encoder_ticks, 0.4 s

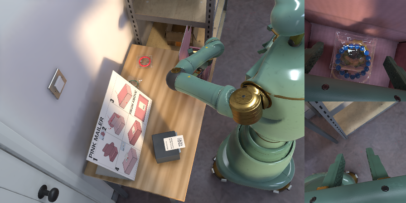R joints -1 74 -55 136 10 -66 -83, 285 -299 768, 53 3 -85, 11 -99 3, 40. L joints 80 10 -106 95 80 -105 -24, 468 39 808, 38 21 -90, 48 -88 0, 110. Torso joints 315. Base. Camera -101 709 2153, 39 -25 -88, -71 -69 -12
2035,2895,1423,3599,2166,1295,1105,40,2955,2162,841,3127,2962,854,1773,110,315,0,0,2048

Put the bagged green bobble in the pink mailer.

2035,2895,1423,3599,2166,1295,1105,40,3090,2192,877,3268,3148,743,1871,110,315,0,0,2048
